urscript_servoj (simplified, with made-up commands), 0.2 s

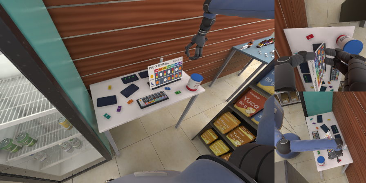R joints 116 52 -129 69 -78 30 -82, 844 -617 199, -2 16 -99, -99 -10 1, 23, tips 0 -24 158, 15 22 160, -15 22 160. Torso joints 644. Base. Camera 134 -26 686, 66 -14 -74, -21 -98 -1
servoj([2.0216, 0.8998, -2.2492, 1.1974, -1.3562, 0.5247, -1.4229])
rq_move(217)
set_thumb([0.000, -0.024, 0.158])
set_index([0.015, 0.022, 0.160])
set_middle([-0.015, 0.022, 0.160])
set_torso([0.644])
set_base([0.000, 0.000, 0.0000])

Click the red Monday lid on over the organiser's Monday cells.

servoj([1.9585, 0.7793, -2.3488, 1.0073, -1.3297, 0.6541, -1.7821])
rq_move(216)
set_base([0.000, 0.000, -0.0005])
